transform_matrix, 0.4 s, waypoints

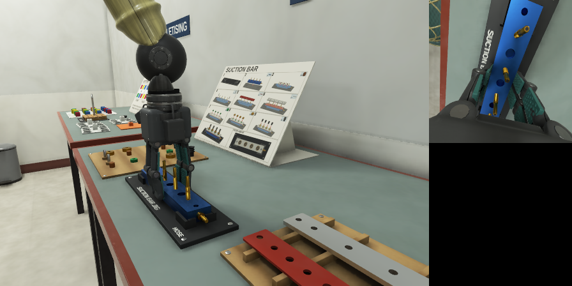R 651 -209 815, 0 0 -100, 100 -10 0, 42. Camera 422 -679 1019, 57 79 -24, 81 -59 -2
matrix: 0.095 0.995 0.002 0.651 0.995 -0.095 -0.004 -0.209 -0.004 0.002 -1.000 0.815; gripper: 0.042

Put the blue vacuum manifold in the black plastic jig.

matrix: 0.095 0.995 0.002 0.651 0.995 -0.095 -0.004 -0.208 -0.004 0.003 -1.000 0.812; gripper: 0.032
